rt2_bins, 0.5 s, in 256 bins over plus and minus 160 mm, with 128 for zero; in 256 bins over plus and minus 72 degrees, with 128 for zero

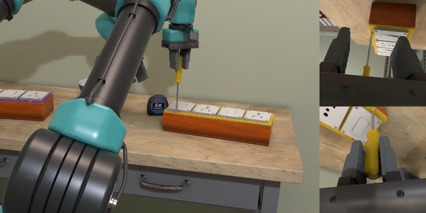R 766 17 213, 0 0 -100, -85 53 0, 20. L 761 163 147, -4 -53 -85, 100 -2 -4, 57. Camera -400 -595 506, 82 48 -31, 51 -86 3

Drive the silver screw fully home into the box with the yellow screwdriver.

0 127 130 128 128 128 35 255 128 128 128 128 128 128 101
